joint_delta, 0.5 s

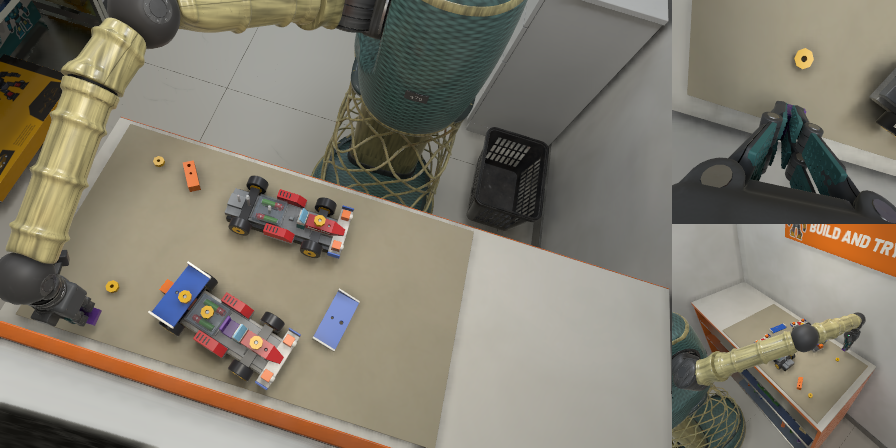R joints 120 37 25 59 -43 -69 -2, 916 -558 98, 1 -1 -100, -1 100 -1, 6. Torso joints 603. Base. Camera 1020 -96 1083, -42 -1 -91, -26 96 11

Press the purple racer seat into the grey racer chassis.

R597509476608485491562494 B500500500
